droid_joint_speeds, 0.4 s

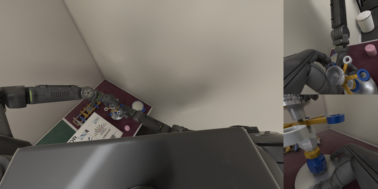R joints 10 0 -54 56 13 -3 59, 389 148 26, -5 77 -64, 100 7 0, 48, tips 18 -2 105, 16 81 106, 6 38 53, -8 36 47, -18 35 43. L joints 81 54 -127 106 114 -22 -64, 386 172 172, 0 -1 -100, -6 100 -1, 47, tips 13 -9 105, 20 -70 106, 6 -68 105, -8 -34 55, -18 -33 50. Torso joints 910. Base. Head -5 61. Camera 117 -5 783, 48 -4 -87, -9 -100 0

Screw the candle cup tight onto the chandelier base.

[0.00, 0.00, 0.00, 0.01, 0.00, -0.01, 0.00, 0.58, 0.000, 0.000, 0.000, 0.000, 0.000, 0.000, 0.000, 0.000, 0.000, 0.000, 0.000, 0.000, 0.000, 0.000, 0.000, -0.19, -0.23, 0.38, -0.39, 0.29, -1.00, -1.19, 0.46, 0.000, 0.011, 0.000, 0.000, 0.016, 0.000, 0.000, 0.004, 0.000, 0.000, 0.000, 0.000, 0.000, 0.000, 0.000, -0.002, 0.000, 0.000, 0.000, 0.00, 0.00]
